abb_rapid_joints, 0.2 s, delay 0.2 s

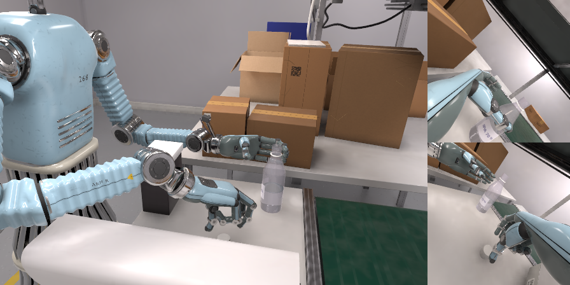R joints 33 53 -38 108 44 -48 20, 550 -121 70, 0 0 -100, 85 53 0, 57, tips 16 52 128, 26 125 127, 6 126 127, -9 63 72, -20 60 63. L joints 11 15 -9 95 17 -8 89, 624 123 145, 48 -88 0, -88 -48 0, 99, tips 16 -30 128, 25 -145 127, 6 -146 127, -11 -146 122, -27 -148 108. Torso joints 392. Camera 658 -730 542, -20 90 -40, 97 23 2
T_ROB_R: MoveAbsJ [33.2,52.8,-38.3,107.9,43.8,-47.5,20.2], vmax, fine, tool0;
T_ROB_R: g_MoveTo 56.8;
T_ROB_R: Set_thumb [16.3,52.2,127.8];
T_ROB_R: Set_index [25.7,125.2,127.3];
T_ROB_R: Set_middle [6.4,125.8,127.2];
T_ROB_R: Set_ring [-9.1,62.6,72.3];
T_ROB_R: Set_little [-20.3,60.3,62.7];
T_ROB_L: MoveAbsJ [11.2,15.4,-9.0,95.1,17.2,-7.9,89.0], vmax, fine, tool0;
T_ROB_L: g_MoveTo 98.9;
T_ROB_L: Set_thumb [16.3,-30.3,127.9];
T_ROB_L: Set_index [24.7,-145.5,127.4];
T_ROB_L: Set_middle [6.4,-145.9,127.1];
T_ROB_L: Set_ring [-11.3,-146.3,122.4];
T_ROB_L: Set_little [-27.0,-147.7,107.5];
Set_torso [392.4];

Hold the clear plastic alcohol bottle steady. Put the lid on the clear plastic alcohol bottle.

T_ROB_R: MoveAbsJ [30.7,50.1,-40.0,103.7,40.9,-43.1,18.5], vmax, fine, tool0;
T_ROB_R: g_MoveTo 43.9;
T_ROB_R: Set_thumb [16.3,58.5,127.8];
T_ROB_R: Set_index [25.7,118.0,127.3];
T_ROB_R: Set_middle [6.3,118.6,127.2];
T_ROB_R: Set_ring [-9.2,62.7,72.2];
T_ROB_R: Set_little [-20.0,60.3,62.1];
T_ROB_L: MoveAbsJ [14.6,9.9,-9.5,87.4,14.7,-4.5,86.5], vmax, fine, tool0;
T_ROB_L: g_MoveTo 86.2;
T_ROB_L: Set_thumb [16.3,-36.3,126.9];
T_ROB_L: Set_index [24.7,-138.2,127.3];
T_ROB_L: Set_middle [6.3,-138.6,127.1];
T_ROB_L: Set_ring [-11.2,-139.1,122.3];
T_ROB_L: Set_little [-27.1,-143.5,106.6];
